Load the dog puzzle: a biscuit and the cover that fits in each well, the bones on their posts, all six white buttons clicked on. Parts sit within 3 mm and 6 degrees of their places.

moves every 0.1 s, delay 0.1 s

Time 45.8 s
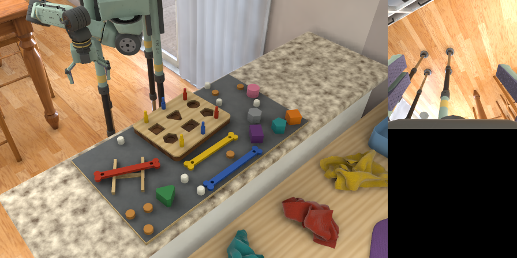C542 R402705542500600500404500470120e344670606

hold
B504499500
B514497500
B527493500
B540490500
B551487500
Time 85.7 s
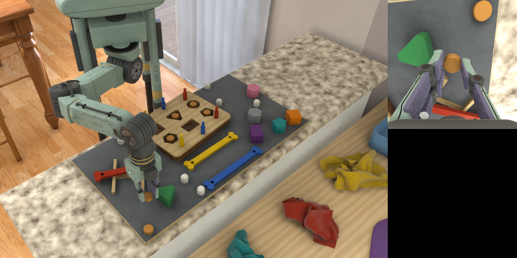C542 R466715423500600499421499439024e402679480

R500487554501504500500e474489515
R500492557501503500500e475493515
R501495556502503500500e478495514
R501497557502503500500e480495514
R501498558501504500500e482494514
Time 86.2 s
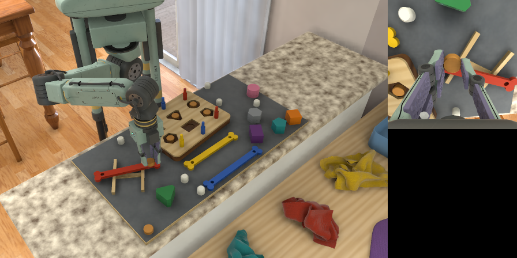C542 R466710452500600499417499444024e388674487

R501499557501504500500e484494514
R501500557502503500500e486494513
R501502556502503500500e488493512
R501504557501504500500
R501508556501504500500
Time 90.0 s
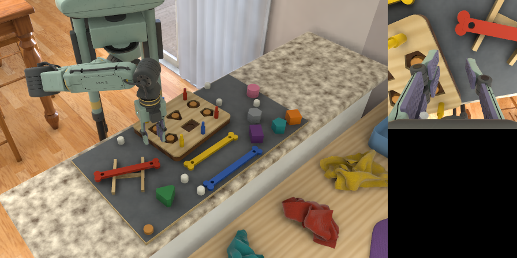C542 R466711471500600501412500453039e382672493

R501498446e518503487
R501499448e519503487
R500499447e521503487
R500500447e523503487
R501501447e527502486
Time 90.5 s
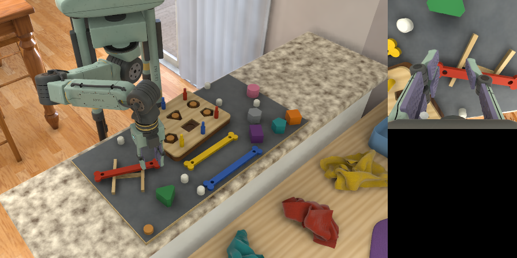C542 R467710441500600501412500453039e395674484

R501502447e530502486
R501502447e534503486
R501503447e539505486
R501506448e544505487
R501510449e550505488
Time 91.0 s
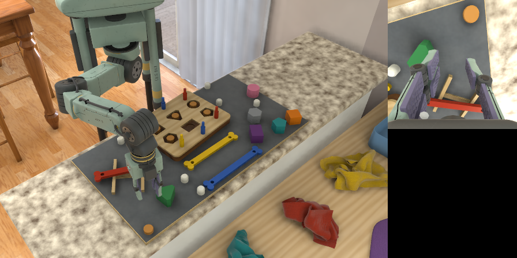C542 R468711415500600501412500453039e410675479

R501514460
R501518481
R500516495
hold
hold
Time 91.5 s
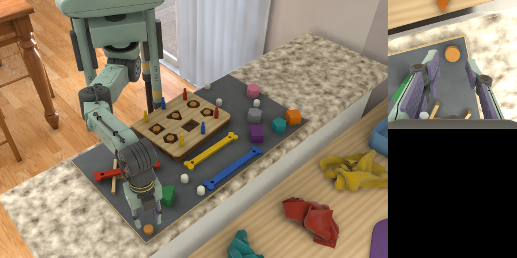C542 R468718400500600500412500453039e425680475

R501500500
hold
hold
R500513500
R500524500
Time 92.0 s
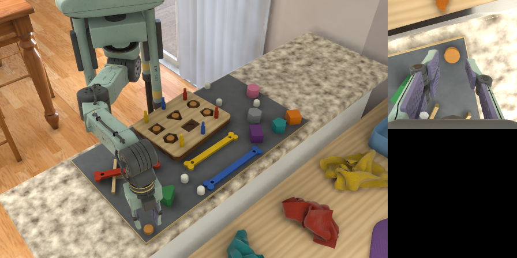C542 R469720400500600499412499452039e423681475

R500523499
R500512499
hold
R500502500
hold
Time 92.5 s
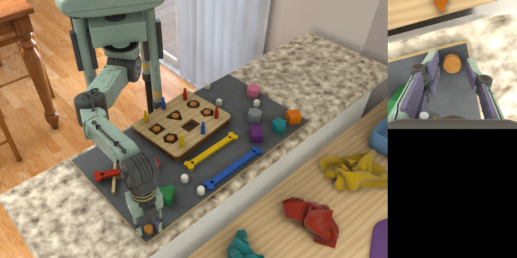C542 R469727400500600500412499453039e421684474

hold
R500499500500500500482
hold
hold
hold
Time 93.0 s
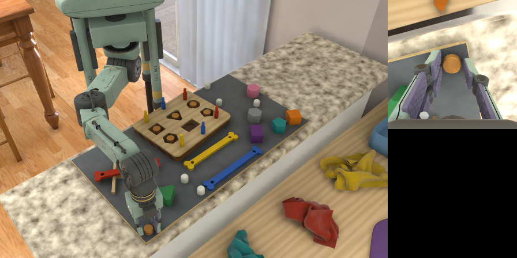C542 R469727400500600500412500453028e421684474

hold
hold
R500499500
R500491500
R501481503
R505473517500501500500e492483505
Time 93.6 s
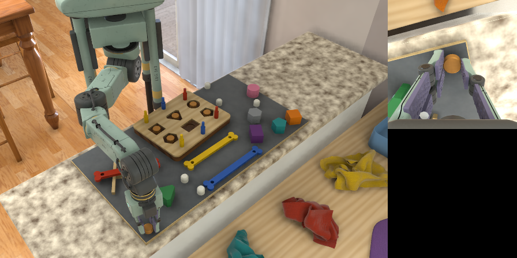C542 R469723400500600500412500453024e422682474

R509471533500502500500e478481508
R512474544501503500500e473484510
R513479548e474488510
R514484551501502500500e476489510
R514485552501503499500e479490509
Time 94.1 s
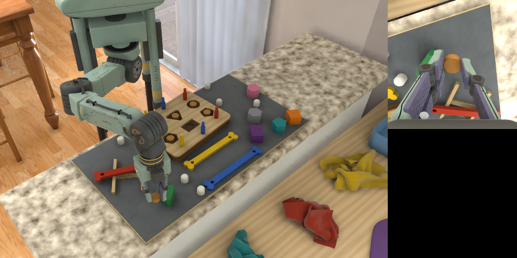C542 R474711419499600499410499456024e412675478

R515487552e484491508
R515488552502502500500e488491508
R515490552501503500500e491491507
R515490553501503500500e492491507
R515492553501502500500e495490506
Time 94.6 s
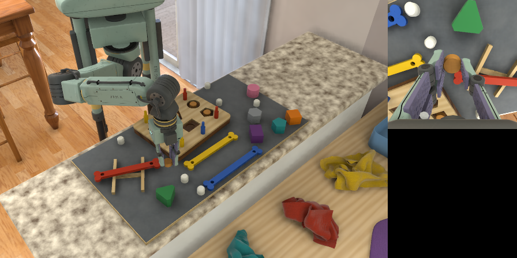C542 R481705447500600499408499460024e403670483

R515494552501502500500e497490506
R515495554501503500500e499490505
R515496553e501490505
R515499554502502499500e504489504
R515502553502503499500e506493501
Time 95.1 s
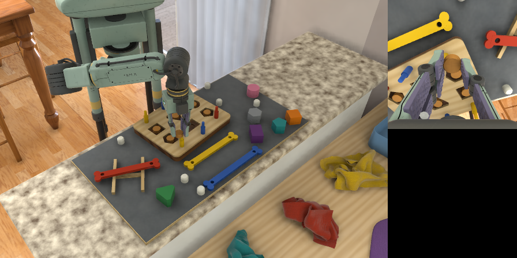C542 R488702475499600499407499464024e401664486

R516506554501503500500e512504493
R515512550501502500500e515507491
R512523543501502500500e512506493
R509532534501502500500e511512490
R506530520e509520488
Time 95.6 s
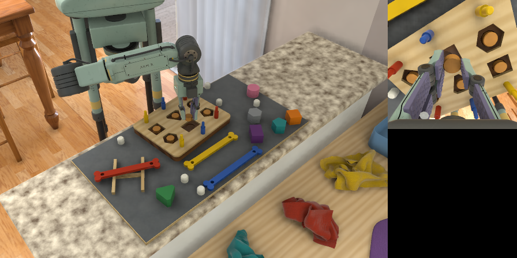C542 R494709500499600499405499468024e407664484

R503520507e505519490
R500508501e501511495
Re500505498
R500500500
hold
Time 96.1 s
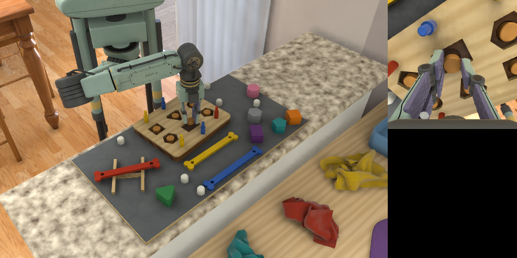C542 R495717504500600500405500468024e410671480

R500501500
R500505500
R500510500
R500511500
R500509500
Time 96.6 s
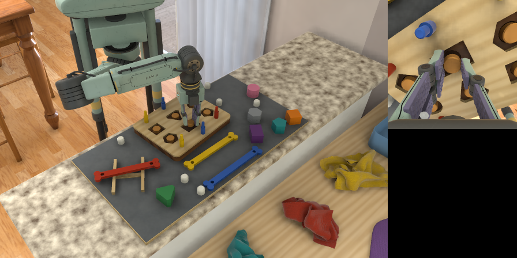C542 R496719504500600500405500468024e410672480

R500506500
R500504499
hold
R500502500
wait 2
R500502500500501500531
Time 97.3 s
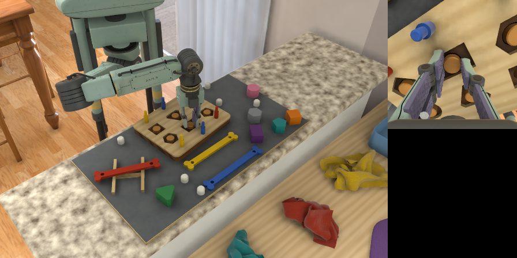C542 R496721504500600500405500468024e409673480

hold
hold
hold
hold
hold
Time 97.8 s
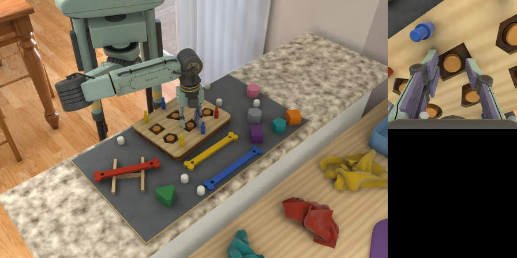C542 R496721504501600500405500469044e409673480

hold
hold
R500495500
R500485500
R507473501
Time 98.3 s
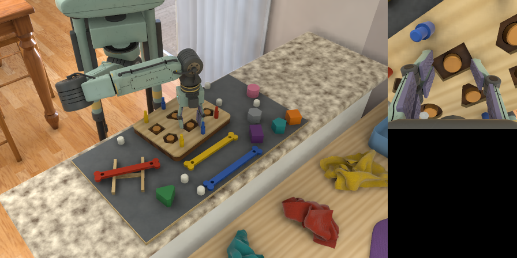C542 R496721504500600500405500469055e409673480

R518464502500501500500
R532465505e535475503
R543474507500502501500e545475504
R549485507500502500500e553491499
R552492508500502500500e557504497
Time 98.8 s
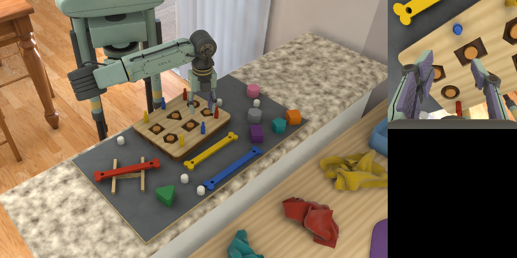C542 R508705506500600500404500471055e423663482

R553496508500502500500e557504501
R554499509499502499500e553499507
R555501508499502499500e551498511
R554503508500502499500e550499514
R554505507500502499500e549502516
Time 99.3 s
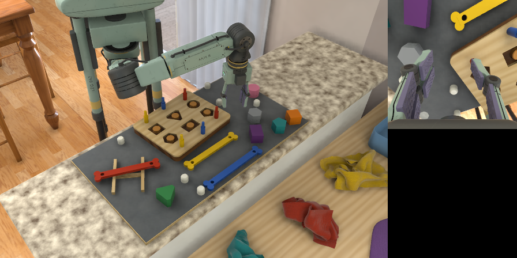C542 R536703511499600500403499474055e453663484

R553506508499502499500e548504519
R554507508499502499500e549507522
R553508508e547509524
R554510507500502499500e548511528
R553512508499502499500e547512533
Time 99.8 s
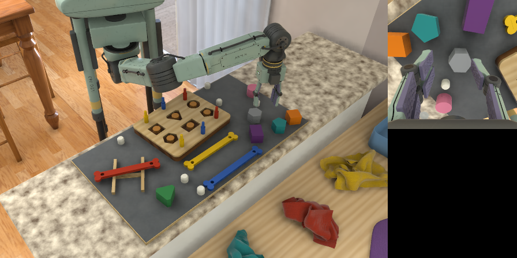C542 R564705515499600500403499478055e479666496

R552515507499502499500e546514537
R550519507499502499500e544517541
R538522505
R519524502
R505518499
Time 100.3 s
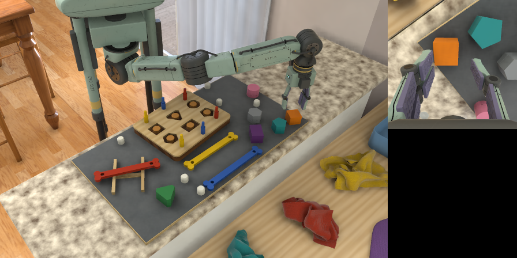C542 R590715520499600500402499481055e503675517

R500508498
hold
hold
R500508499
R500514499500501500500
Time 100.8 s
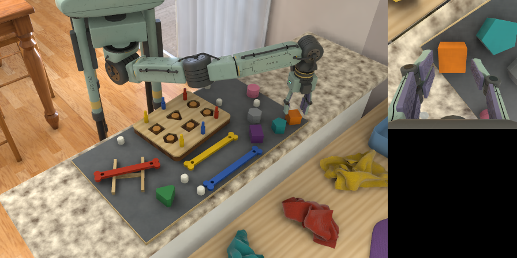C542 R591718520500600500402500481055e503676515

R500515500
R500508500
R500503500
hold
hold
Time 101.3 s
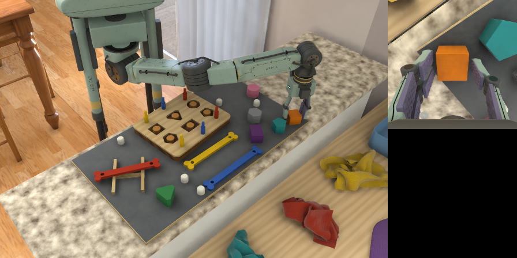C542 R591723520500600500402500482055e502678513

hold
R500500500500500500460
R500500500500500500460
R500500500500500500460
R500500500500500500460
R500500500500500500460
R500500500500500500490
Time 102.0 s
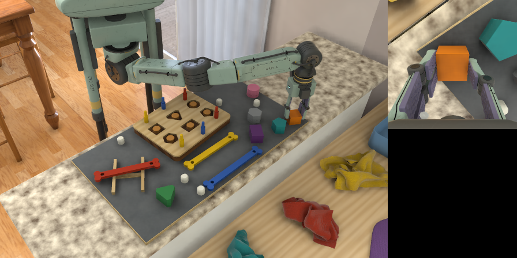C542 R591723520500600500402500482043e502678513

R500500500500500500490
R500500500500500500490
R500492500
R500476500
R491464499500498500500e494481503
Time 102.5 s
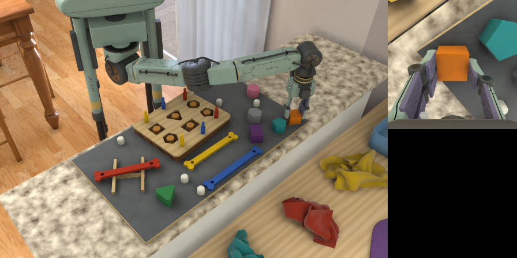C542 R591722520500600500402500482043e502678514

R475463497500495500500e478476485
R460468493500493500500e463477469
R450475491501492500500e456481462
R445483491501492501500e451486462
R444487492501492501500e450489466
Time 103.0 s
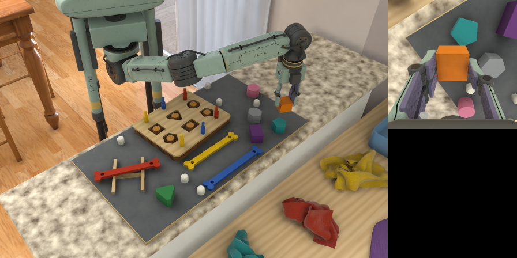C542 R576705517501600499404501473043e489667504

R443489492500492501500e450491471
R443491491500492501500e449493475
R442493491501492501500e449496477
R443494491501492501500e450498481
R442495491501491501500e448501483
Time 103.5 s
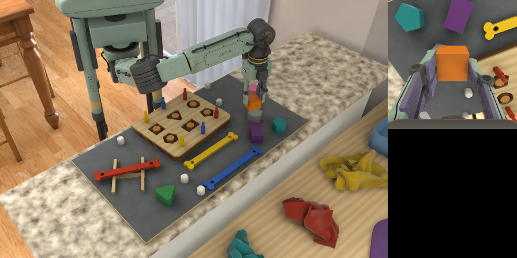C542 R543700512501600499409501458043e456662486

R444496492501491501500e450504486
R444497492501492501500e450507489
R443498491500492501500e449510491
R442499491500492501500e449513493
R442501491501492501500e448515496
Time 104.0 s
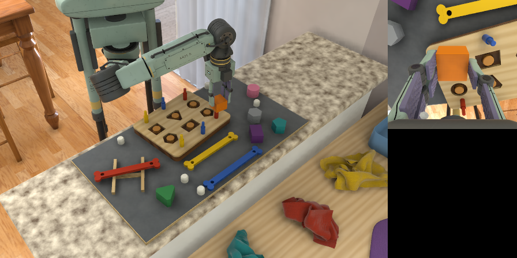C542 R517698507501600499416501446043e434665480

R443502491501492501500e444509503
R444503491500492501500e441505510
R443505492500492501500e439504516
R444508491501492501500e439505521
R446515491501492501500e439506526
